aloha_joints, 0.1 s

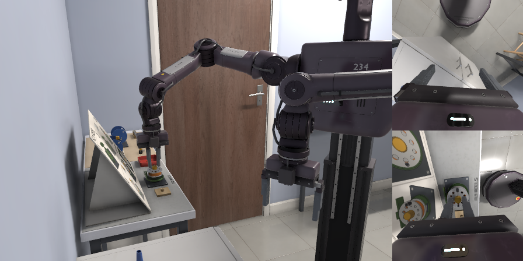R joints 3 104 -29 90 -64 14 35, 343 -592 75, 0 0 -100, -82 58 0, 21. L joints 94 6 -96 87 -84 4 172, 441 -45 115, 0 0 -100, 0 100 0, 110. Torso joints 760. Base. Camera 1081 155 486, -77 -57 -27, -59 81 -2
[1.640, 0.098, -1.682, 1.525, -1.469, 0.072, 2.998, 1.00, 0.057, 1.820, -0.507, 1.572, -1.121, 0.248, 0.604, 0.19, 0.760, 0.000, 0.000, 0.000]

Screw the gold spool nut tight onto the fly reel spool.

[1.640, 0.098, -1.682, 1.525, -1.468, 0.072, 2.998, 1.00, -0.011, 1.859, -0.487, 1.586, -1.069, 0.280, 0.181, 0.19, 0.760, 0.000, 0.000, 0.000]
